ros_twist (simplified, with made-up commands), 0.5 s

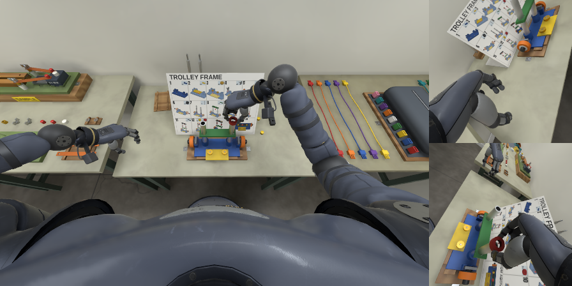R 451 -72 224, -1 1 -100, 26 97 1, 16, tips 15 25 124, 15 67 126, 6 45 63, -10 43 56, -22 41 51. L 380 350 143, 0 0 -100, -76 65 0, 50, tips 15 -14 125, 24 -79 125, 7 -80 125, -10 -40 66, -22 -39 60. Base. Head 0 63. Camera 113 0 691, 45 0 -89, 0 -100 0

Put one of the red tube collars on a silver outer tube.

right_twist: {linear: {x: 0.000, y: -0.002, z: -0.016}, angular: {x: 0.00, y: 0.00, z: 0.00}}
right_gripper: {position: 0.001}
right_thumb: {thumb_x: 0.000, thumb_y: 0.000, thumb_z: 0.000}
right_index: {index_x: 0.000, index_y: 0.000, index_z: 0.000}
right_middle: {middle_x: 0.000, middle_y: 0.000, middle_z: 0.000}
right_ring: {ring_x: 0.000, ring_y: 0.000, ring_z: 0.000}
right_little: {little_x: 0.000, little_y: 0.000, little_z: 0.000}
left_twist: {linear: {x: 0.000, y: 0.000, z: 0.000}, angular: {x: 0.00, y: 0.00, z: 0.00}}
left_gripper: {position: 0.050}
left_thumb: {thumb_x: 0.000, thumb_y: 0.000, thumb_z: 0.000}
left_index: {index_x: 0.000, index_y: 0.000, index_z: 0.000}
left_middle: {middle_x: 0.000, middle_y: 0.000, middle_z: 0.000}
left_ring: {ring_x: 0.000, ring_y: 0.000, ring_z: 0.000}
left_little: {little_x: 0.000, little_y: 0.000, little_z: 0.000}
cmd_vel: {linear: {x: 0.000, y: 0.000}, angular: {z: 0.000}}
head: {pan: 0.00, tilt: 0.00}
